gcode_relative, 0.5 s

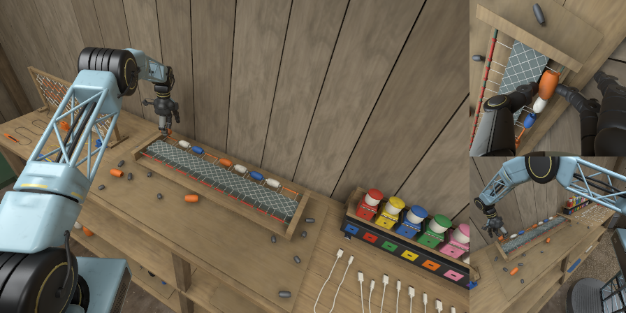R 945 -30 132, -4 1 -100, 100 -7 -4, 30, tips 0 -29 176, 30 95 176, 0 24 178, -30 99 175. Base. Camera -111 -324 878, 76 -4 -65, 1 -100 7

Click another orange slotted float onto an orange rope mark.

G91 G1 X9.0 Y-19.4 Z-22.0 A0.0 B0.0 C-12.5 S14.6
